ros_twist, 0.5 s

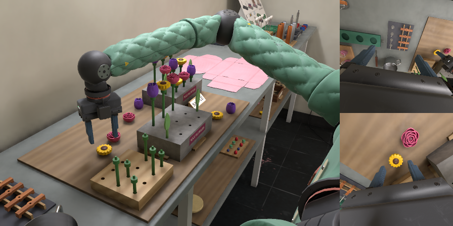R 710 92 72, -1 0 -100, -43 -90 0, 60. L 766 418 280, 0 0 -100, 0 -100 0, 110. Camera 102 621 565, 51 -72 -47, -82 -58 0

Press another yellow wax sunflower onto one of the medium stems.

right_twist: {linear: {x: 0.002, y: 0.002, z: -0.025}, angular: {x: 0.00, y: 0.00, z: 0.00}}
right_gripper: {position: 0.060}
left_twist: {linear: {x: -0.001, y: 0.000, z: 0.000}, angular: {x: 0.00, y: 0.00, z: 0.00}}
left_gripper: {position: 0.110}
